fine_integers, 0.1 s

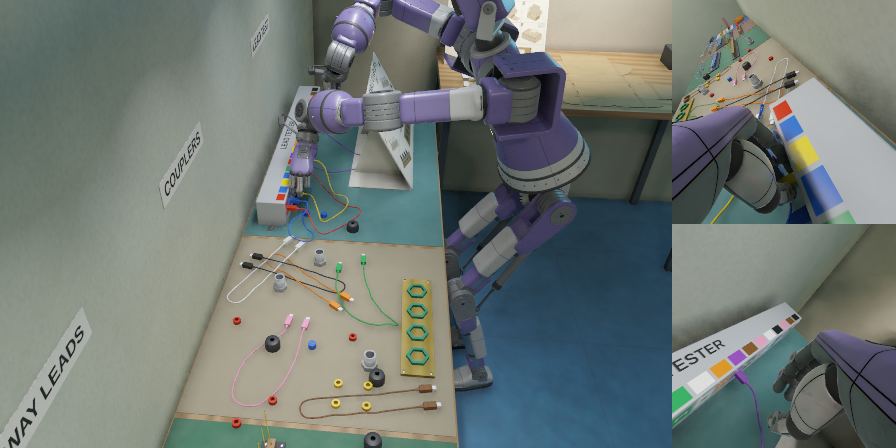R 480 -242 177, 0 -1 -100, 9 -100 1, 20, tips 15 29 125, 24 64 125, 6 64 126, -10 41 66. L 592 48 55, 7 -2 -100, -17 -99 0, 7, tips 13 -35 124, 24 -57 125, 4 -57 125, -10 -43 56. Base. Camera 571 1410 966, -5 -79 -60, -100 7 -1
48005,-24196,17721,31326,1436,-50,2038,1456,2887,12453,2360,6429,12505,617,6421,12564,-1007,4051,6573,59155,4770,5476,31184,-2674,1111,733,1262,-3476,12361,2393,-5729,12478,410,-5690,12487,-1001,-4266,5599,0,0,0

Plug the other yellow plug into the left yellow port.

48108,-24228,17661,31331,1436,-67,2090,1462,2860,12418,2357,6424,12507,619,6415,12567,-1005,4051,6582,60048,4624,5572,31280,-2682,153,0,1811,-5962,11362,2202,-4666,12082,479,-4412,11816,-999,-4269,5592,-6,3,1
